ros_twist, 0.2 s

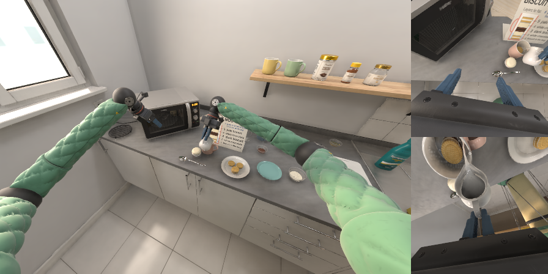R 781 -9 1085, -45 37 -81, -64 -77 0, 11. L 810 273 1176, 41 -29 -86, -57 -82 0, 80. Base. Head -1 38. Camera 153 1 1592, 78 -2 -62, -2 -100 0

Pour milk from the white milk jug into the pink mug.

right_twist: {linear: {x: 0.000, y: 0.000, z: 0.000}, angular: {x: 0.00, y: 0.00, z: 0.00}}
right_gripper: {position: 0.000}
left_twist: {linear: {x: 0.000, y: 0.000, z: 0.000}, angular: {x: 0.00, y: 0.00, z: 0.00}}
left_gripper: {position: 0.080}
cmd_vel: {linear: {x: 0.000, y: 0.000}, angular: {z: 0.00}}
head: {pan: 0.00, tilt: 0.00}
